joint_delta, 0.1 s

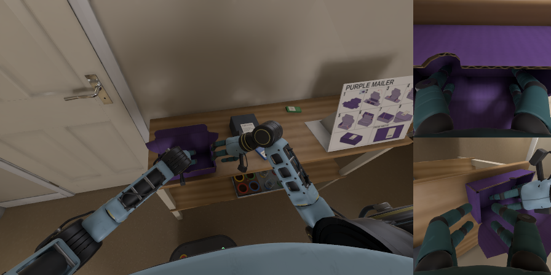R joints -1 21 -9 123 46 -88 -58, 425 -126 896, 28 53 -81, 3 83 55, 32, tips 19 -24 131, 19 24 131, -19 24 131, -19 -24 131. L joints 26 15 -59 101 3 -85 -31, 476 26 826, 52 0 -86, 1 100 0, 102, tips 19 58 132, 19 -59 131, -19 -60 131, -19 60 131. Torso joints 733. Base. Head -12 53. Camera 126 -16 1425, 59 -12 -80, -20 -98 0

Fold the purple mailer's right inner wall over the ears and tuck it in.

R451478587469613567415499i500500500m500500501r500500499 L492502494491492515507502t500501500i500500500m500500500r500500501 B500500500
